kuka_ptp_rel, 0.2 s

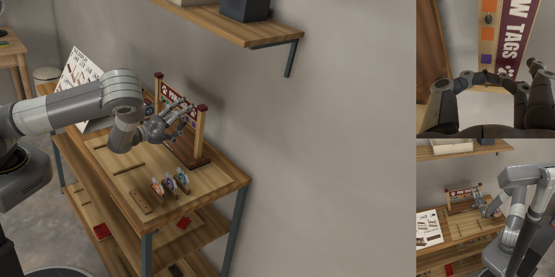R joints 66 62 43 130 17 -97 -7, 650 -266 191, 91 -42 -5, 5 -2 100, 0, tips 0 -11 157, 30 95 176, 0 9 159, -30 94 176. Torso joints 828. Base. Camera -377 -841 937, 75 33 -57, 47 -88 10

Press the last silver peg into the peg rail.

PTP_REL {A1 -0.84, A2 -4.84, A3 0.47, A4 -0.29, A5 2.30, A6 9.49, A7 -2.01}
